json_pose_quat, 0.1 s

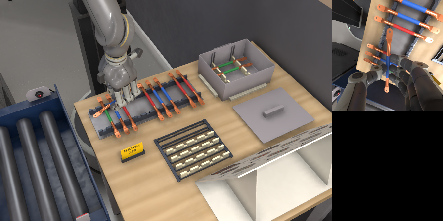R 493 -146 936, -13 -4 -99, 95 29 -14, 3, tips 0 -14 175, 30 13 178, 0 13 178, -30 13 178. Base. Camera 1222 -352 1714, -58 30 -75, 47 88 -1
{"arm": {"position": [0.493, -0.146, 0.936], "rotation": [0.041, -0.592, -0.803, 0.054], "gripper": 0.003, "thumb": [0.000, -0.014, 0.175], "index": [0.030, 0.013, 0.178], "middle": [0.000, 0.013, 0.178], "ring": [-0.030, 0.013, 0.178]}, "base": [0.000, 0.000, 0.000]}

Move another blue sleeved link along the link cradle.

{"arm": {"position": [0.493, -0.132, 0.935], "rotation": [0.030, -0.459, -0.886, 0.064], "gripper": 0.000, "thumb": [0.000, 0.000, 0.169], "index": [0.030, 0.006, 0.175], "middle": [0.000, 0.006, 0.175], "ring": [-0.030, 0.006, 0.175]}}
